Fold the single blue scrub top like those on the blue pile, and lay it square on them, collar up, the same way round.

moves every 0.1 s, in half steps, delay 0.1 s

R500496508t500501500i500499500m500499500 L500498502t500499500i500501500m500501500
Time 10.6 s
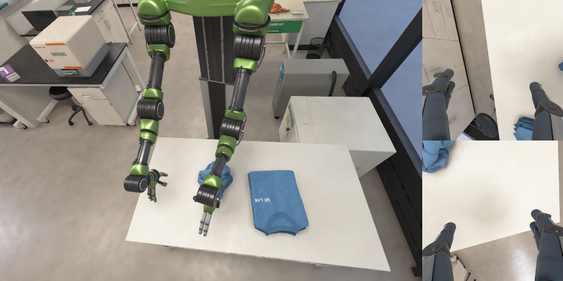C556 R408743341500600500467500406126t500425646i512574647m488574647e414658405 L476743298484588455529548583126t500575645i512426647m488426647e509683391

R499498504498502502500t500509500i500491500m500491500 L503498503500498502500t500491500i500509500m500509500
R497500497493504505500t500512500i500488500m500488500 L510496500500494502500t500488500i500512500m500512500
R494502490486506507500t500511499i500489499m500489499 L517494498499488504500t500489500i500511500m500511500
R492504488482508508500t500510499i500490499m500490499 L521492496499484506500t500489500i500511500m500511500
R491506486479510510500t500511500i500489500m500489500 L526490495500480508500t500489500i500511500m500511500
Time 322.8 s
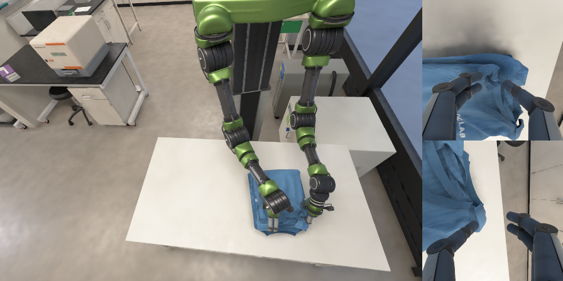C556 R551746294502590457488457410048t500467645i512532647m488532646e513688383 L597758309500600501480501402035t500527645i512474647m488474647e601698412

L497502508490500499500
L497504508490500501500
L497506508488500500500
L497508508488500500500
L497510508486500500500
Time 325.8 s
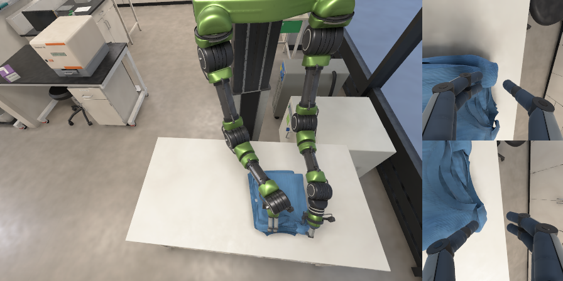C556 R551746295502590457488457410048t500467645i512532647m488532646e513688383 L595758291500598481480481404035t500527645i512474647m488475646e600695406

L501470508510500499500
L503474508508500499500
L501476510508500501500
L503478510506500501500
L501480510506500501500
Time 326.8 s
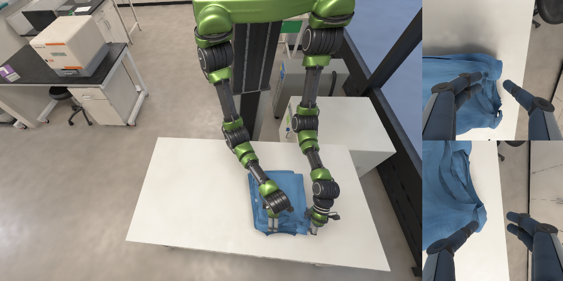C556 R551746294502590457488457410048t500467645i512532647m488532646e513688383 L596750295500600491480491402035t500527645i512474646m488474646e601695404

L500498502
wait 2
R498498514498500500500t500505500i500495500m500495500 L500498514
R498498526 L500498528
R498500540t500505500i500495500m500495500 L502498543
R500498546m500498500 L501498551498500500500
R500502557498498500500t500510497i500492498m500493498 L502498559
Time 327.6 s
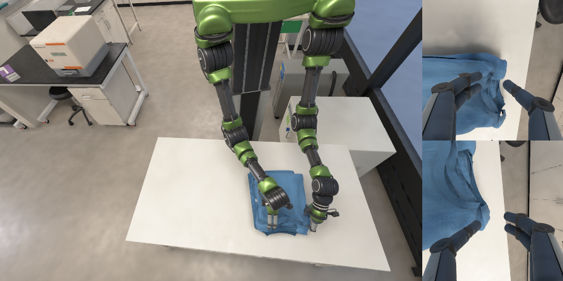C556 R550746298502590456488457411038t500472645i512527647m488527646e512690386 L596750299500600491480491403035t500527645i512474646m488474646e601696407

R499502563t500503500i500498500m500498500 L503500567496500499500
R498506570t500499501i500501501m500500501 L504500575
R497506576i500503501m500502501 L503502583496500499500
R500508585500500502500 L502502589
R499510591498498502500 L503502595496500499500
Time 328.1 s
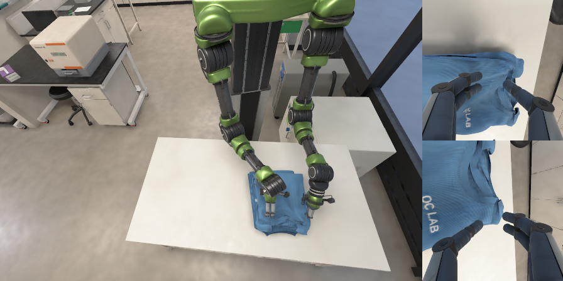C556 R550747312502589455488456411034t500474646i512525647m488526647e509697397 L597750313500599488480488403035t500527645i512474646m488474646e601702422

R499512595t500499500 L503502597496500499500
R501514597 L504504600496500499500
R501514597 L503504597496500499500
R501516597 L503508597496500499500
R501518597502498502500 L501512595496498499500
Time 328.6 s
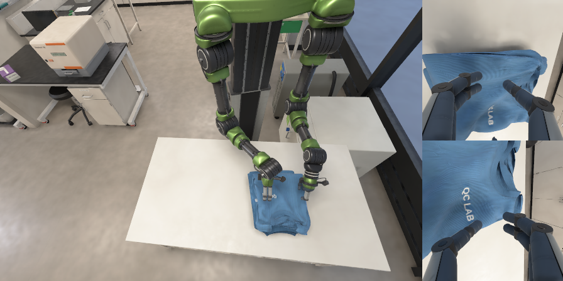C556 R551750332502589454490455411035t500473646i512526647m488526647e503702413 L598751333500599485480485403035t500527645i512474646m488474646e601705443

R501520595 L501516595496498499500
R501522591504496503500 L502518589496498499500
R500524585 L501520583496498499500
R501522577 L500522575
R500522571502498500500 L499522566498498500500
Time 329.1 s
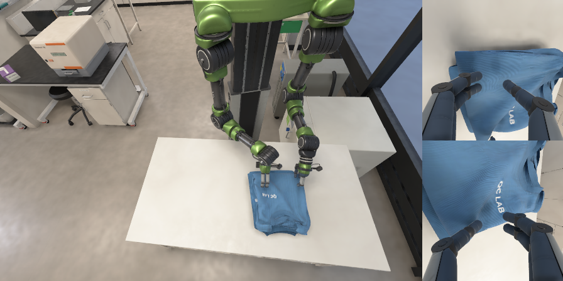C556 R551754351501590456492456411036t500473646i512526647m488526647e496705426 L598754352501598482481482403035t500527645i512474646m488474646e601703464

R501520563 L500522559498498500500
R500520557502498500500 L501520553498498500500
R502516547502498500500 L500516544498498502500
R501512538 L499512536
R500508526 L501508524498498500500
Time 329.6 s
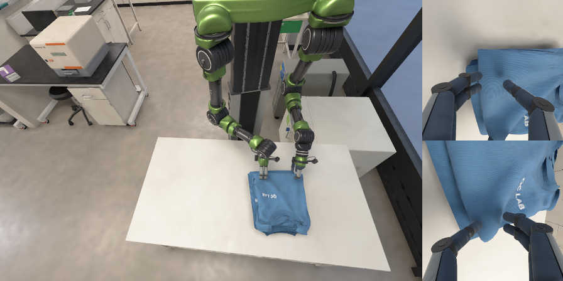C556 R551759363501590457493457410036t500473646i512526647m488526647e490705433 L598759363501598480482481403035t500527645i512474646m488474646e602700477

L500504514
hold
hold
hold
R500502500 L500502502
R500506502502500500500 L498506502
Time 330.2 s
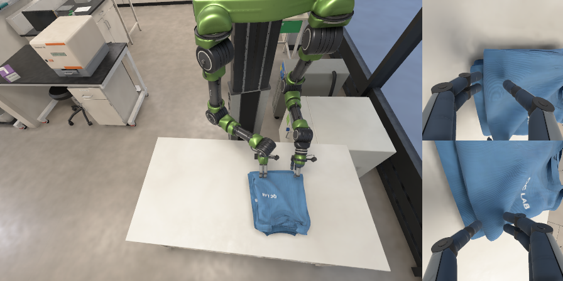C556 R551760365502590457493457410036t500473646i512526647m488526647e489705435 L598759366501598480483480403035t500527645i512474646m488474646e602699480

R500510502 L498512502
R500512502 L498514502
R500512500 L500514500
R500512500 L500514500
R498512502502500500500 L500514500
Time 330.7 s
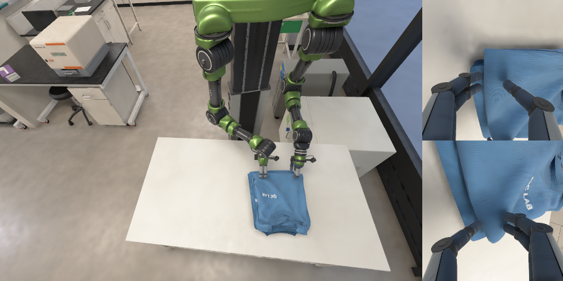C556 R552762365502591458493458409036t500473646i512526647m488526647e489705434 L598762366501598480483480403035t500527645i512474646m488474646e602699480

R500512502 L500514502
R500514502 L500514502
R500514500502500498500 L500514502
R500514502 L500514502
R500512502 L498514502
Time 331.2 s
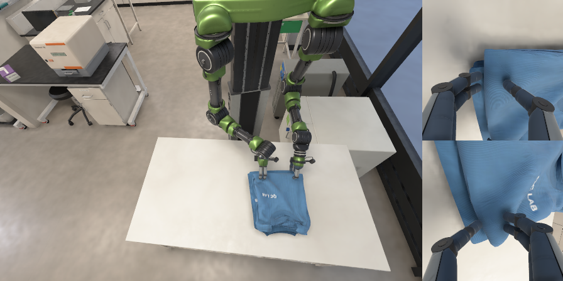C556 R552765365501591459493459409036t500473646i512526647m488526647e490705434 L598765366501598480483480403035t500527645i512474646m488474646e602699479

R500512502 L498514502
R500512502502500500500 L498514502
R498514500 L500514502
R500514500 L500514502
R500514502 L500514502
